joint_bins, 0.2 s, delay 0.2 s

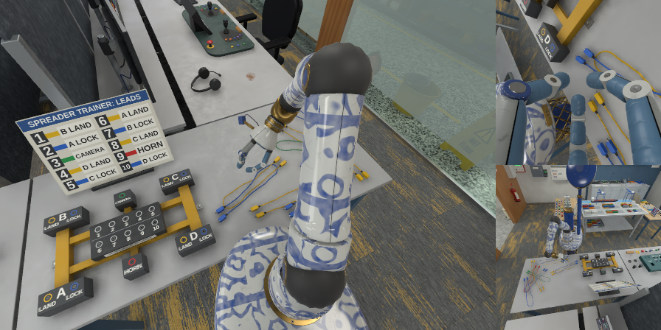R joints 17 35 3 105 34 74 32, 431 48 982, -29 65 -70, 29 -64 -71, 23, tips 0 -20 146, 17 9 146, -17 10 146. Torso joints 569. Base. Camera 11 135 1583, 56 -13 -81, -23 -97 0

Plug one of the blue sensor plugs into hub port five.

128 128 128 128 128 128 128 41 128 128 128 128 128 128 128 128 128 128 128 128 128
